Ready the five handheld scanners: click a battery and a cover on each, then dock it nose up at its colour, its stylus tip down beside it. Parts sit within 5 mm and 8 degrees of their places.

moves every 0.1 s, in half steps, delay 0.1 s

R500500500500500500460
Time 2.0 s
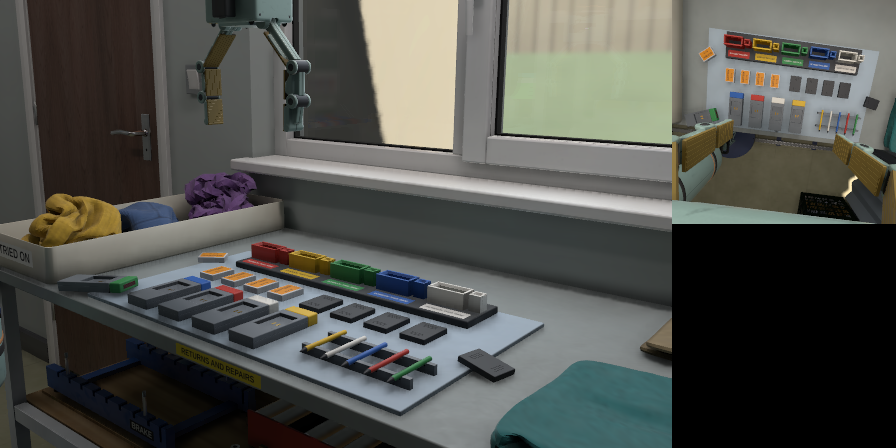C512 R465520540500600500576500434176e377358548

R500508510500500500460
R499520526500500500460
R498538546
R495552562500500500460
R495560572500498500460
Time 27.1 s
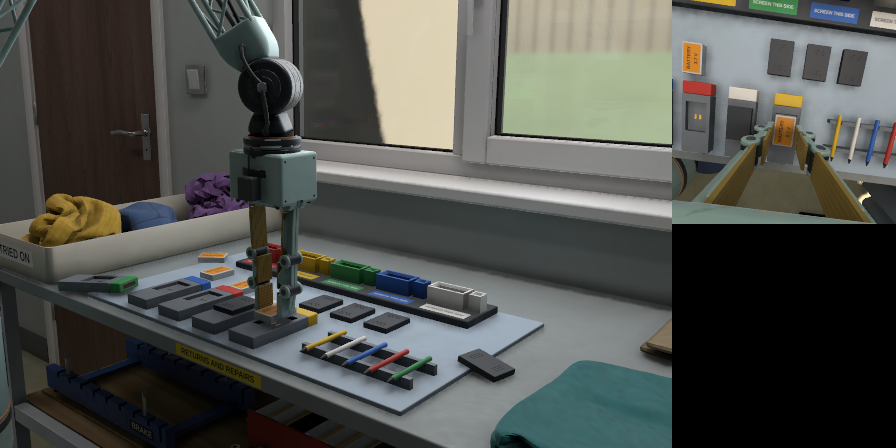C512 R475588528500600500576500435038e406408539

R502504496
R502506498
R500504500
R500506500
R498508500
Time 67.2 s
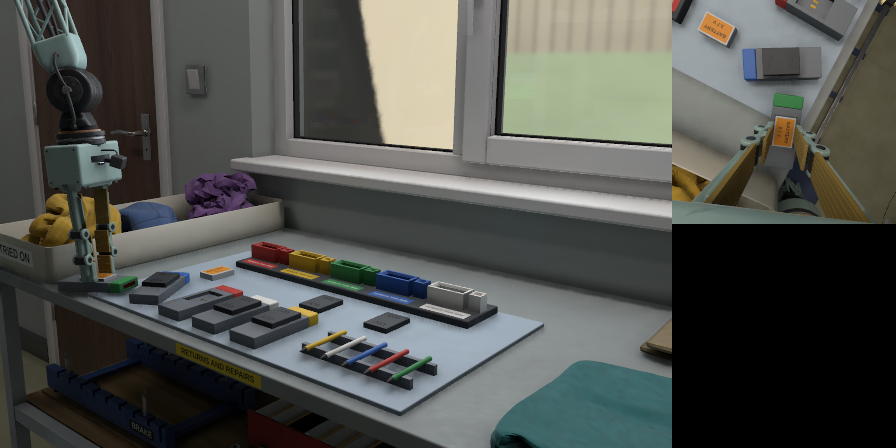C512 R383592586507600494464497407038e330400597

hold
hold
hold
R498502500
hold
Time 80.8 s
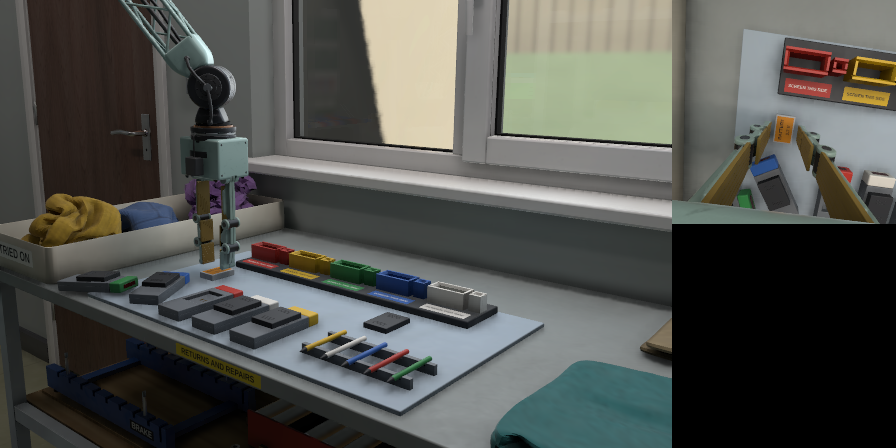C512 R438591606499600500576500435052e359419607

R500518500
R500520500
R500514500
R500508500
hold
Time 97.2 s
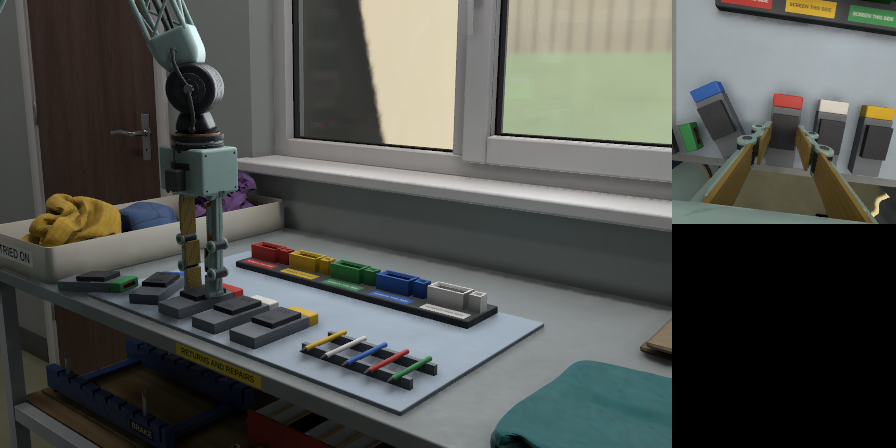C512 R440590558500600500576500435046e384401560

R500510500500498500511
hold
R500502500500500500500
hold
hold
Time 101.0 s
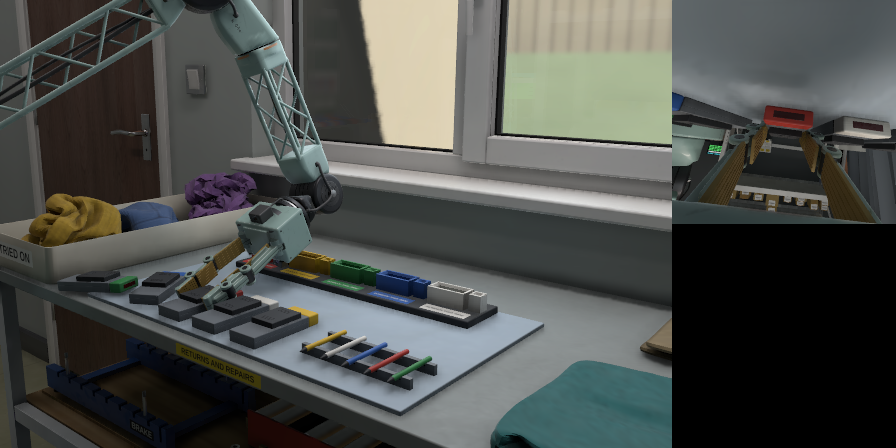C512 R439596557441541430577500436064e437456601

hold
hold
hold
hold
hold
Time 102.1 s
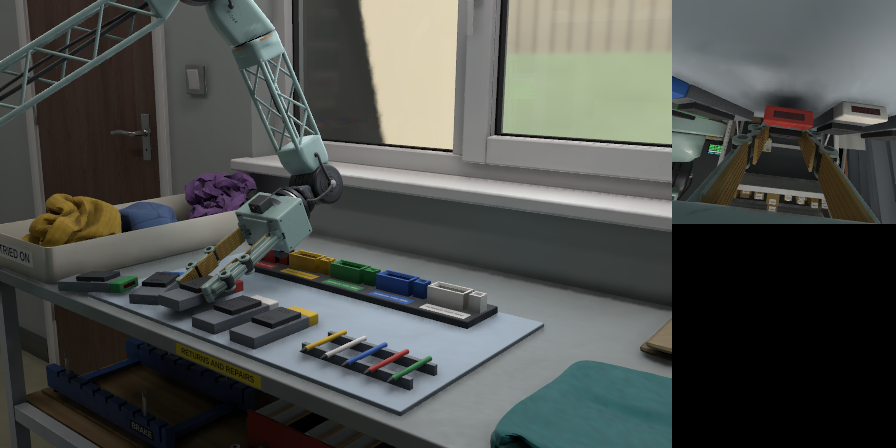C512 R440588560442543431574491433057e433450601

R524464565474528451500
R529470577468538437500
R527476575468544433500
R522478567470546433500
R522482561472550433500
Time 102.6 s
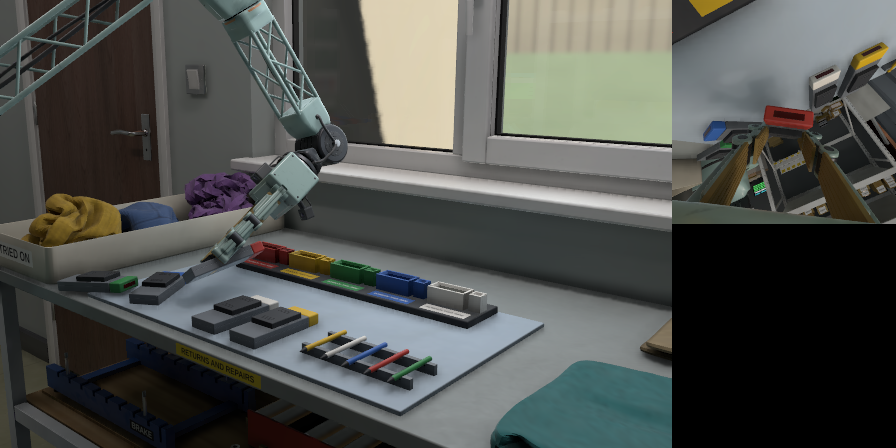C512 R447580579447557437526439425057e424441607

R520484559474552433500
R522484557474554435500
R520486555474556437500
R520486553476558441500
R520486553480558443500
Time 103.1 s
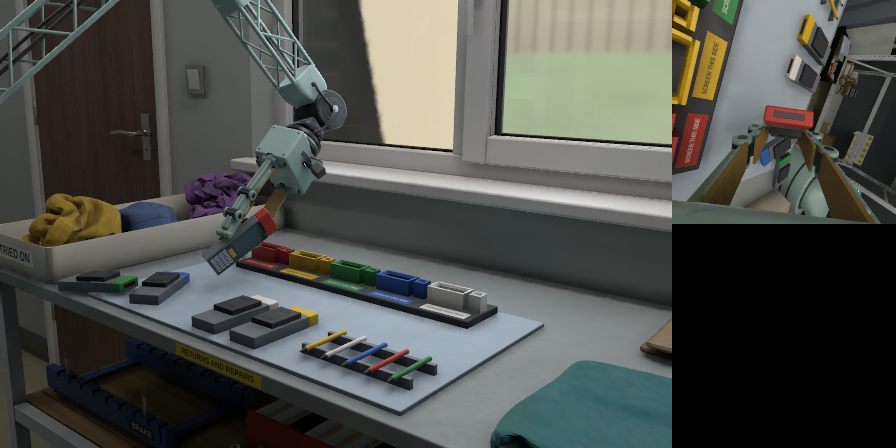C512 R452576594455571446451429449057e415433609

R520486553482560445500
R520486553482562447500
R520486553482564449500
R522484555484566451500
R520484557486566452500
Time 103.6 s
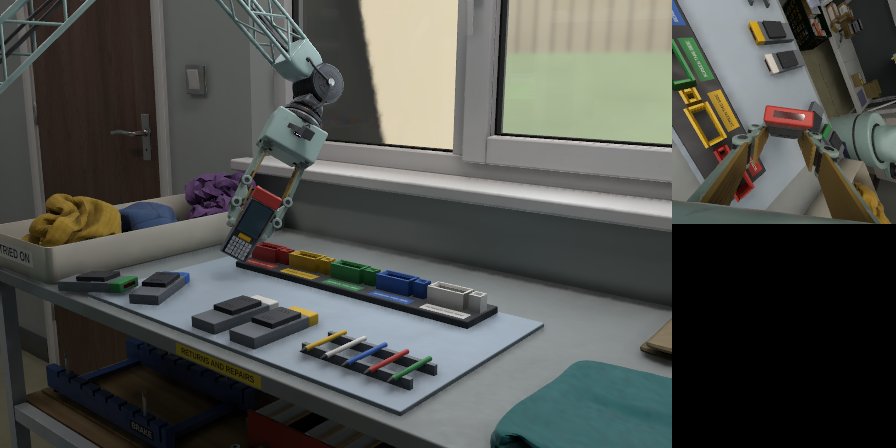C512 R457573607462581455410456497057e408426609

R522486563488568454500
R524484569489568456500
R529486573491566460500
R527490573493560464500
R522500559497544474500
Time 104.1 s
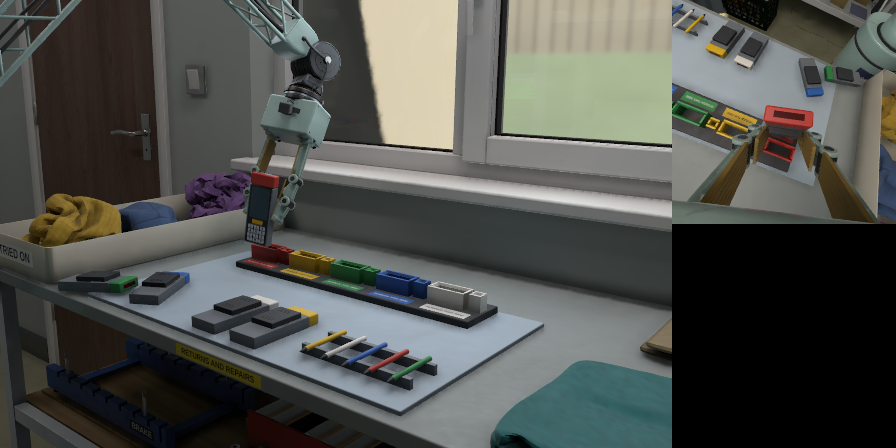C512 R464569625471590466417494555057e403423612

R513510542500526486500
R509512518502512494500
hold
R500500500
R500500500500500500500
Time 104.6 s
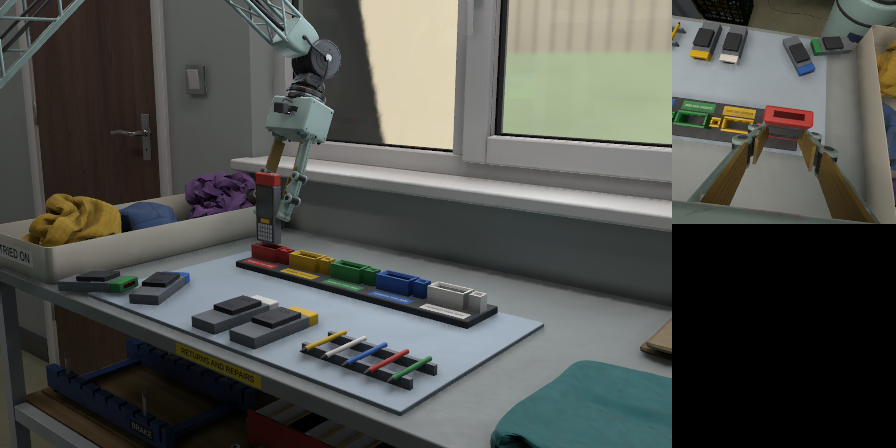C512 R465571631474592470424500565057e403423613

hold
R500500500
R500506500
R498514500500500498500
R498524500
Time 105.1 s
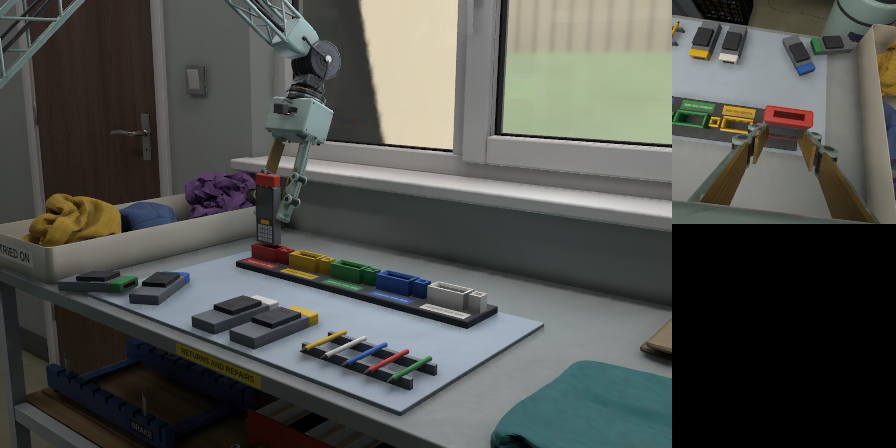C512 R465573631474591469424500565057e404424614

R498530500
R500534500
R500530500
R500522500
R500514500
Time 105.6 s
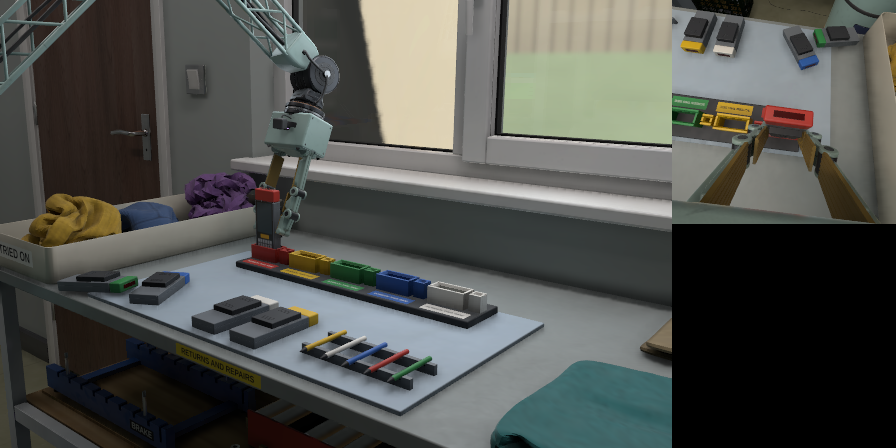C512 R465580631474592469424501565057e406427616

hold
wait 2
R500506498500500500514
hold
hold
R500506500
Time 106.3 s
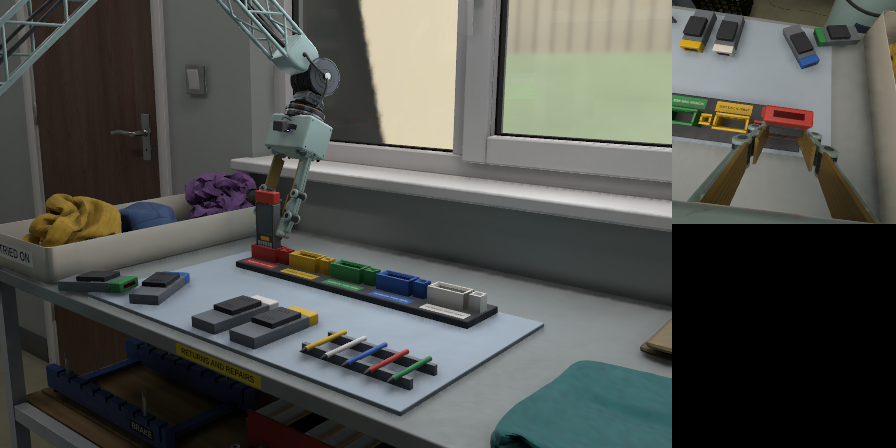C512 R465581631474591469424501565065e407428616

hold
hold
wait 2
R492474490
R483446479
R473418469
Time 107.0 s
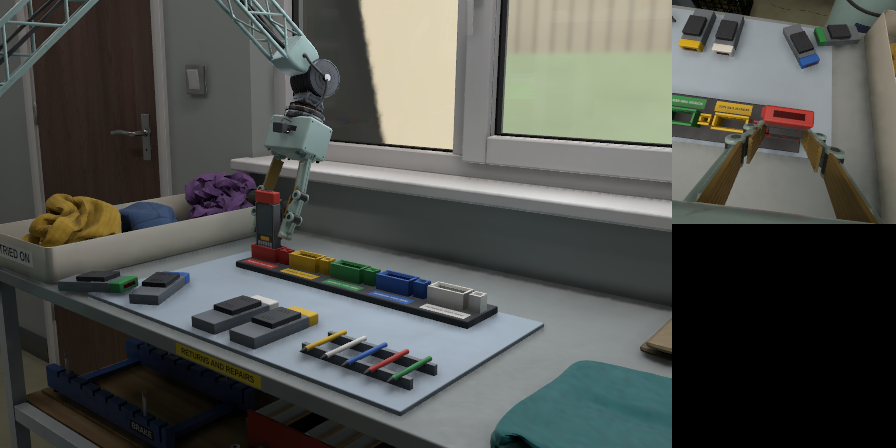C512 R463576629474591469424501565071e404424614

R471412465500500500496
R473418465500498502500
R481440467500494506500
R486474450501478516500
R492500430501460526500
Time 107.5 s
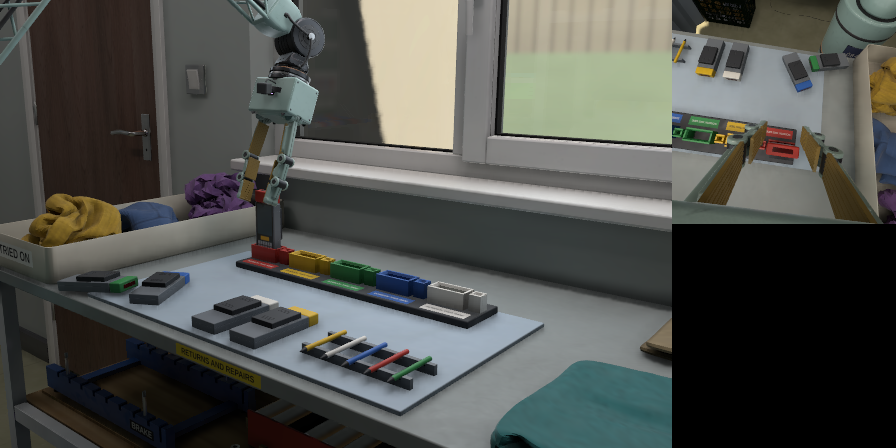C512 R458559620475592469421499562067e393412604

R497516420505444534500
R497522420507434540500
R497524422509430544500
R500526430510430548500
R500524436512432548500
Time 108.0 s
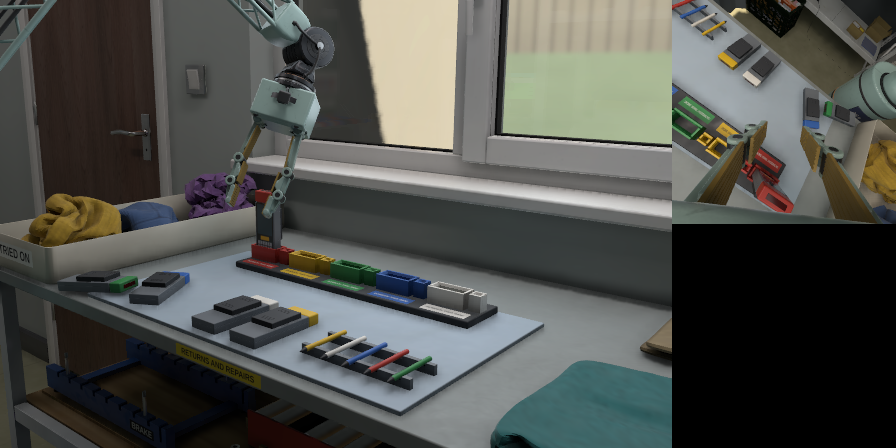C512 R457563598464584459407462504067e402418600

R500524438514434550500
R498520440516436549500
R500522442516438551500
R498520444518440553500
R500522446520442555500
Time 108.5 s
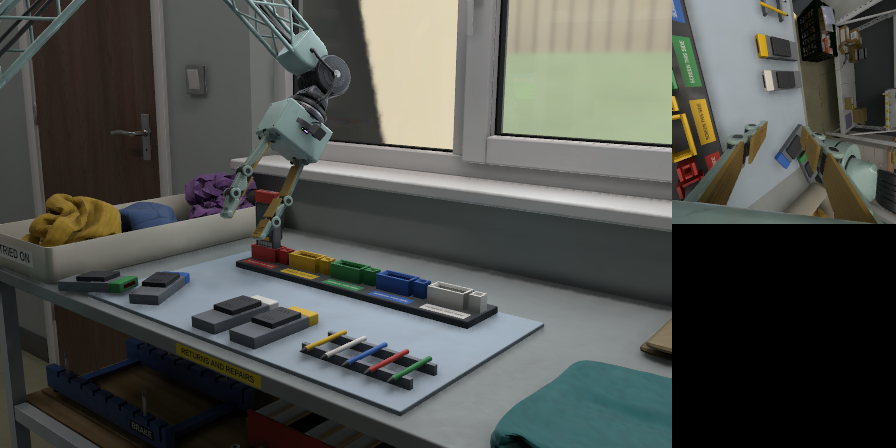C512 R457569582455573448448431449067e413427599

R500520444522444555500
R500520442524446557500
R498522438524446561500
R498522438526448563500
R500524436528450563500
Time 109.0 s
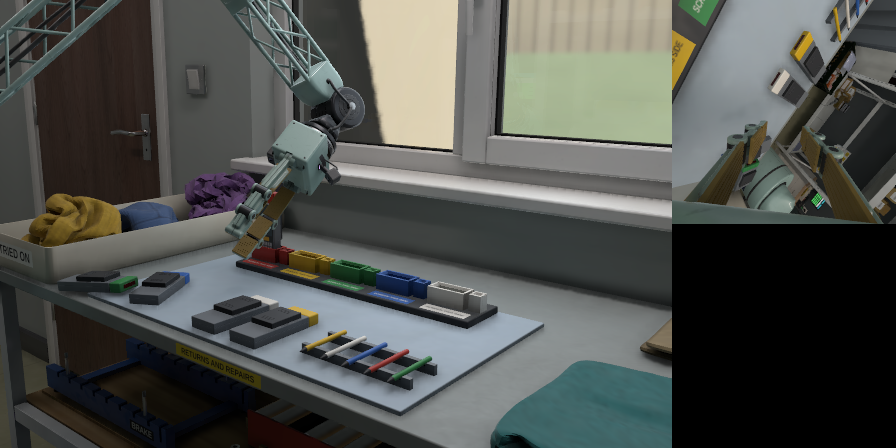C512 R456574568447560440512435424067e425438596

R500526430530452565500
R500528428530454565500
R499532424528460563500
R501536424526466557500
R502538440519476541500
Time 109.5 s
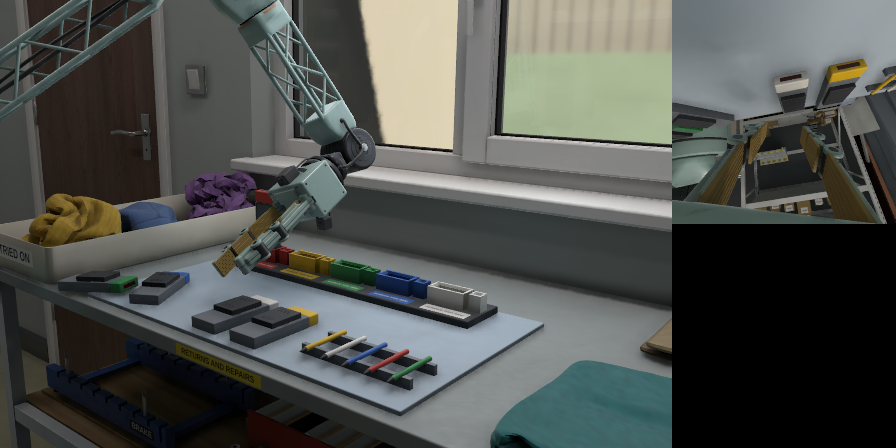C512 R456581549441545433568483428067e437451590

R499534462511486524500
R499524484504492510500
hold
hold
hold
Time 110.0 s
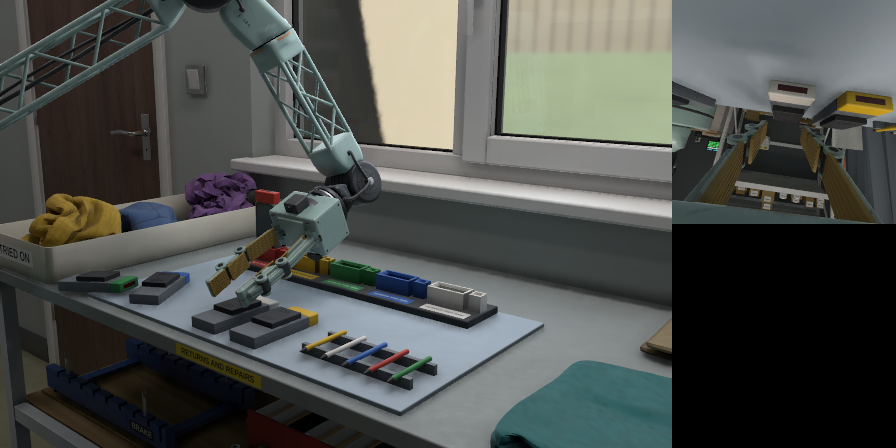C512 R456588542440540431575501434067e441457588

R502514500500498498500
R504528502
R502536502498498500500
R500532500
R500524500
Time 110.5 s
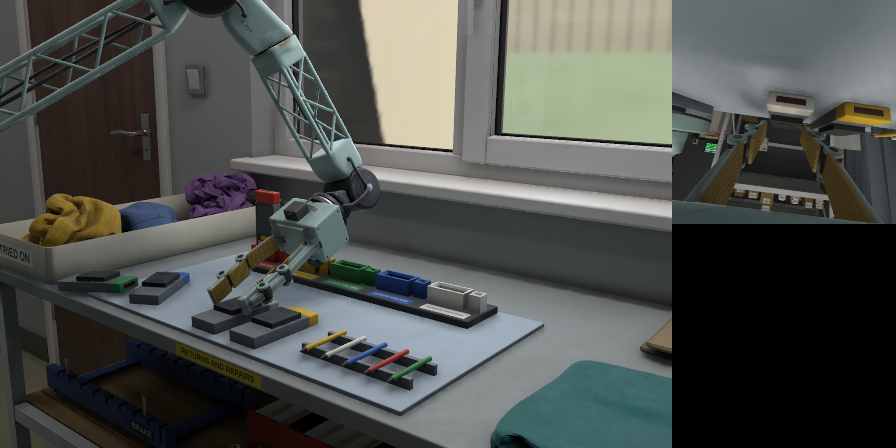C512 R457593542441540430576500435067e443462589

R502514500
hold
hold
R498500500502500498477
hold
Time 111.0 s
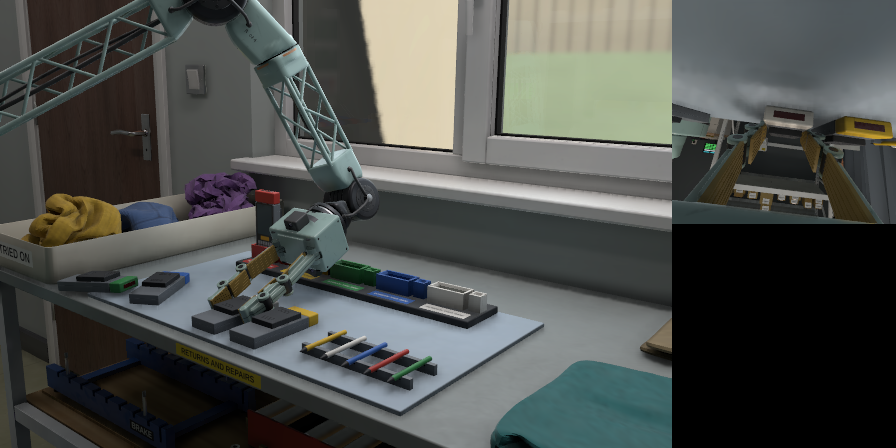C512 R457596542441540430576500435066e444462589

hold
hold
hold
hold
hold
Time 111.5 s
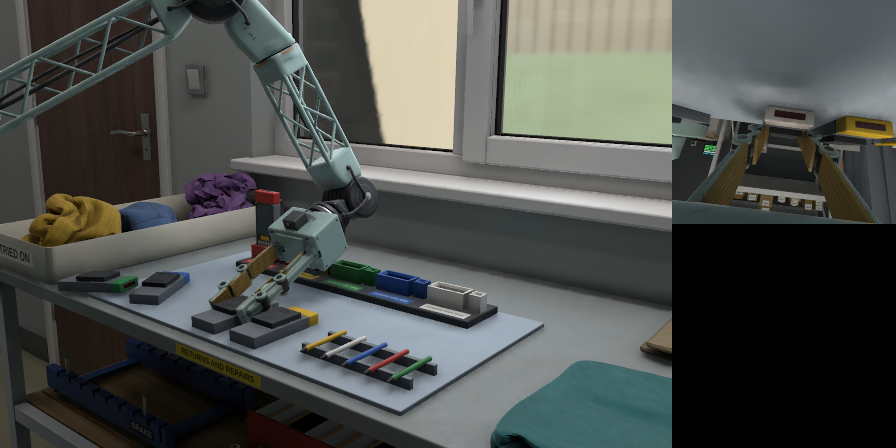C512 R457596542441541430576500435057e443462589

hold
R500474500
R504448500498500498500
R524434503491508482500
R550438508485518466500
R578448511476530451500
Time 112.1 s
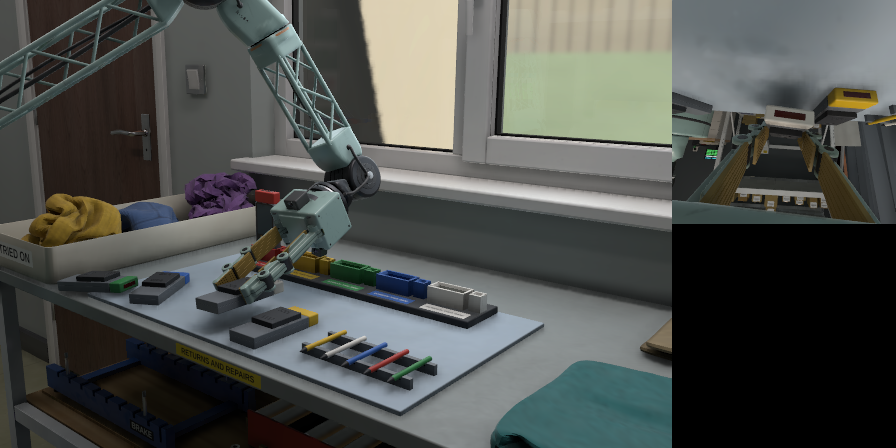C512 R462584543442545432571486431057e438454588

R596462513468538439500
R598474513464542433500
R592482513464544431500
R586486511466548429500
R582490511468550429500
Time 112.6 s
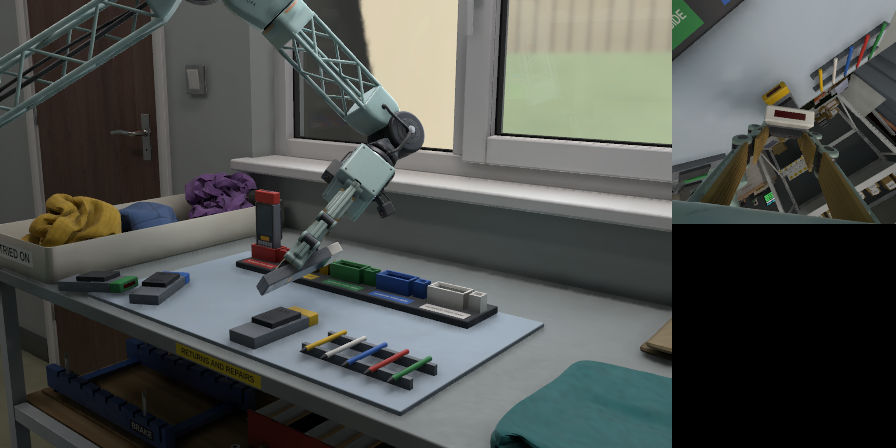C512 R487576547447559439515436425057e439454584

R578490509470554433500
R578492511472556435500
R578492511474558437500
R576490513474562437500
R578490511476564439500
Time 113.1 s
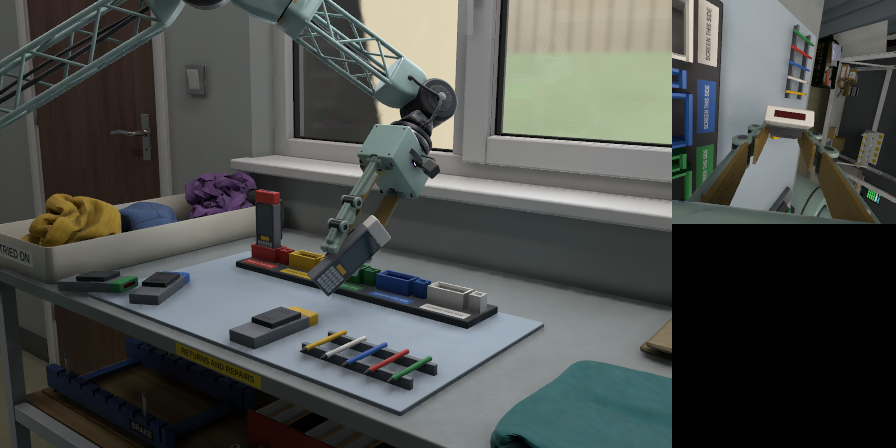C512 R507573550455573449440432457057e442457580

R578490511478566441500
R580490511480568443500
R584490513482570445500
R592490513482572447500
R596490513484572451500
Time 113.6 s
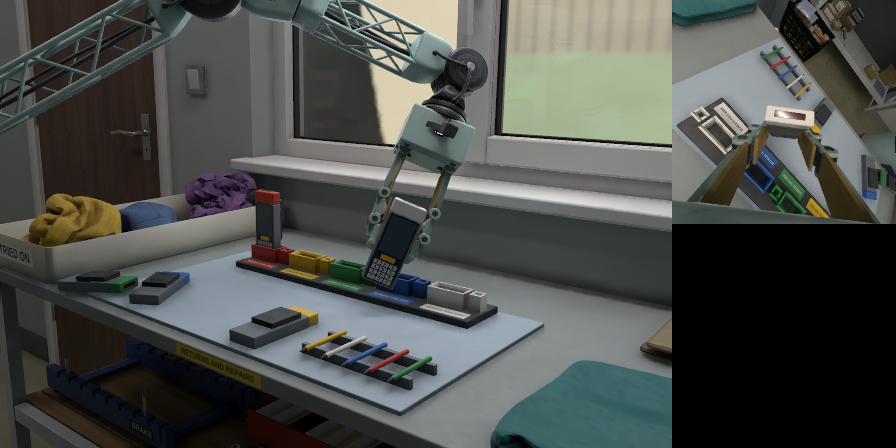C512 R529570553465585460407471520057e447464576

R592492513489566458500
R586496511491554466500
R572502510493538474500
R556506510495526482500
R536512507498516490500
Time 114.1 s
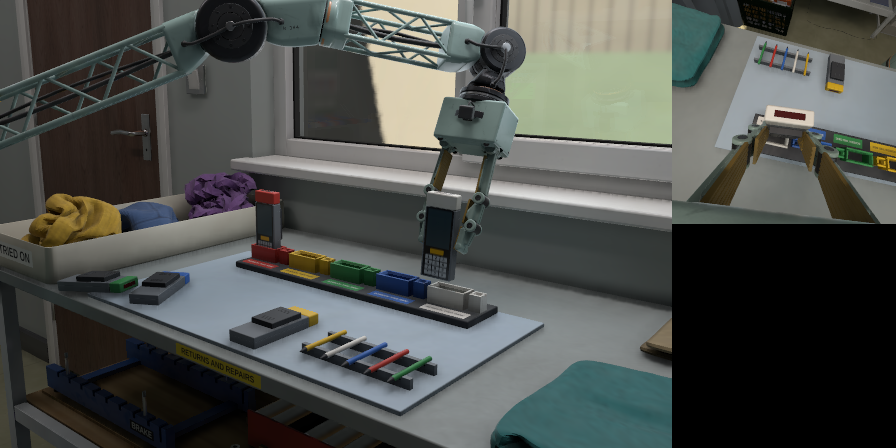C512 R550568555472591468421498562057e456483574

R522518503498508494500
R508514502498504498500
hold
hold
R500498500
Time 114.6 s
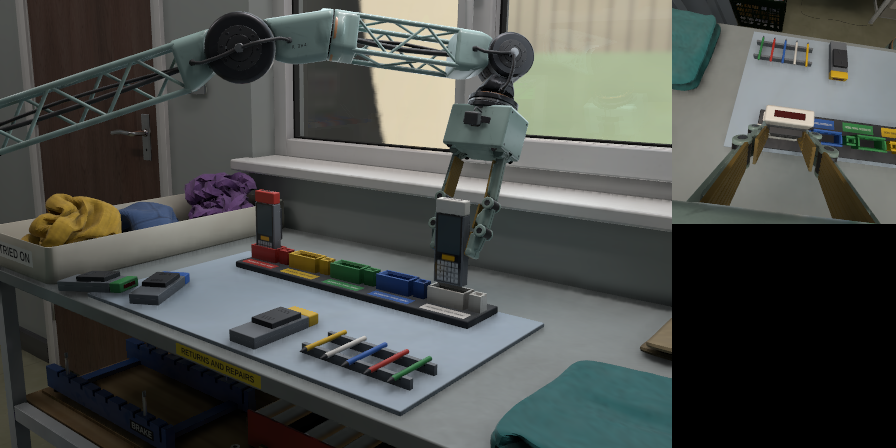C512 R553571556473591469424500565057e458488574

R500500500
R500508498
R500516498
R500524500
R500530502
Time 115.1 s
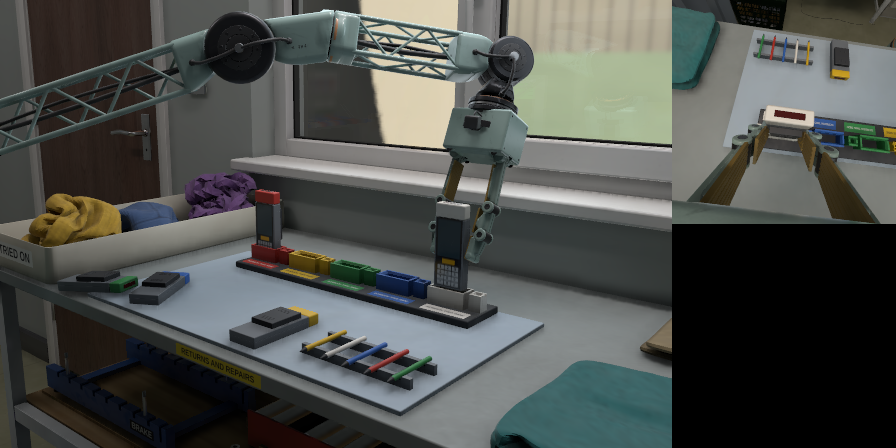C512 R553574556473591469424500565057e458489574

R500532500
R500534498
R500520498
R500512500
R500504500500500500500
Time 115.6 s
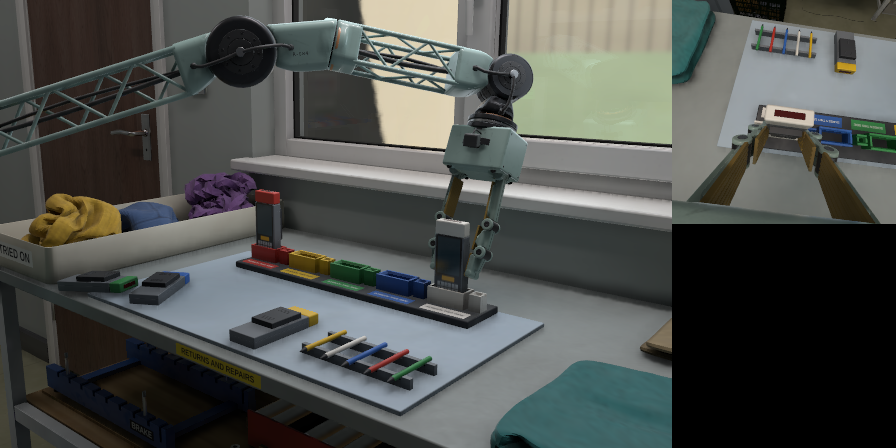C512 R553581556473591469424500565057e458491574

hold
hold
R500504500500500500514
hold
hold
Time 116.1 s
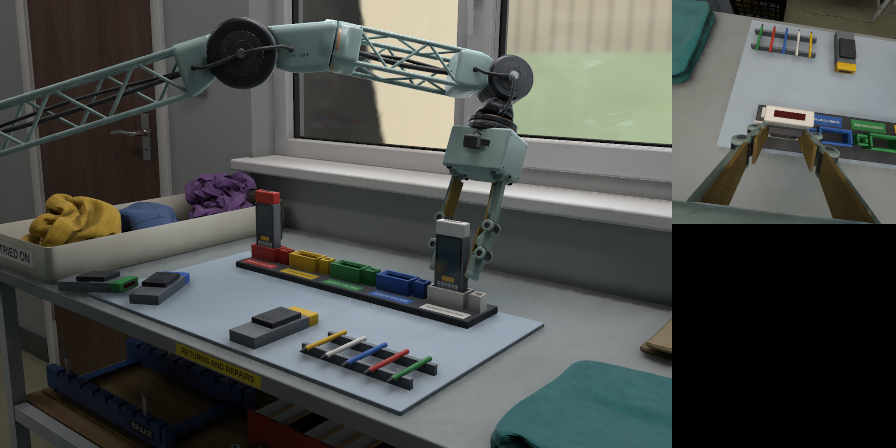C512 R553581556473591469424500565071e459491574

hold
hold
hold
R492474490
R481446479
R473416469502500498500
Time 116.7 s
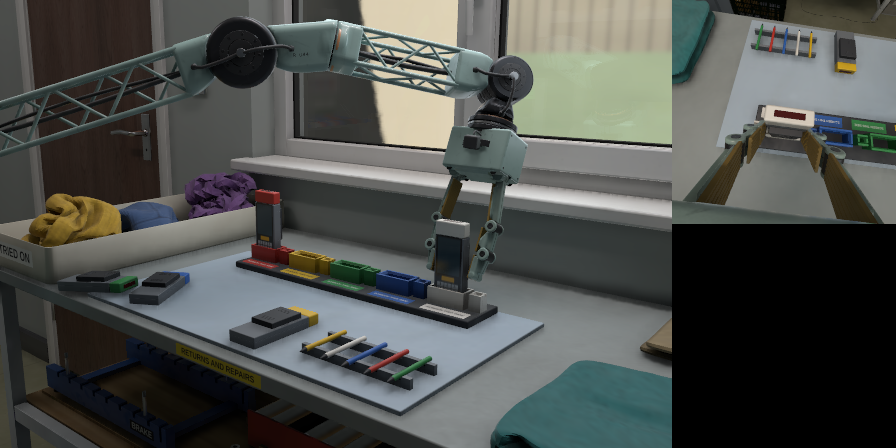C512 R552578555473591469424500565071e457486573

R471408465502500500496
R471416467502498502500
R471440475500492504500
R457474479502478512500
R441498480505462522500
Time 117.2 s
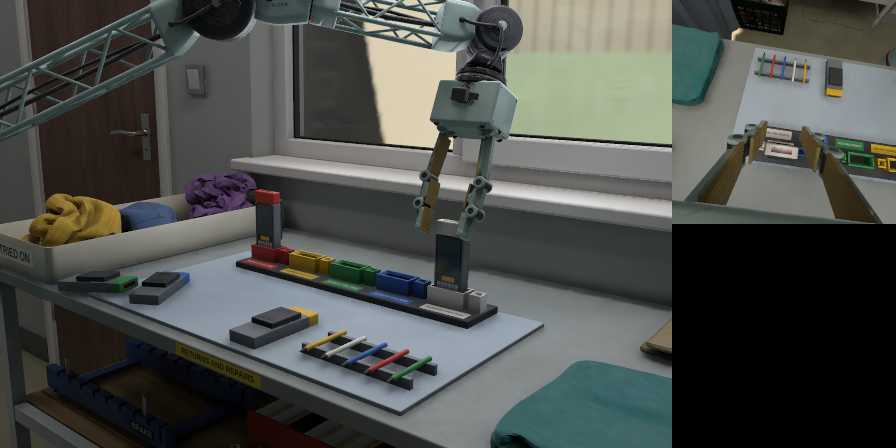C512 R544559547474591469421498561067e448466569

R431516478507442534500
R427522480511430542500
R429524482514426546500
R433522484516424549500
R440522488518426551500
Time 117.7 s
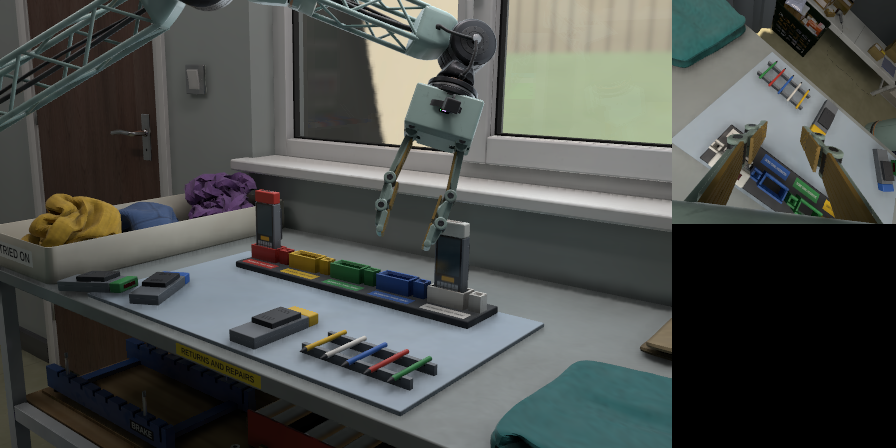C512 R525563541466585459406465507067e442455570

R444522488518430553500
R445522484520432555500
R447522486522432557500
R447522486524434559500
R448522488524436561500
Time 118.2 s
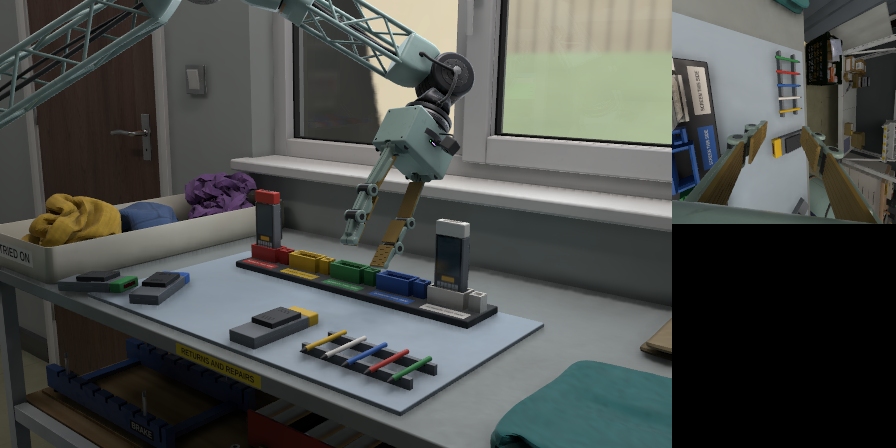C512 R509570537456573448456432441067e441454573

R448522488526440563500
R446524488526442563500
R444524488528444565500
R442524488530446565500
R439528484530450567500
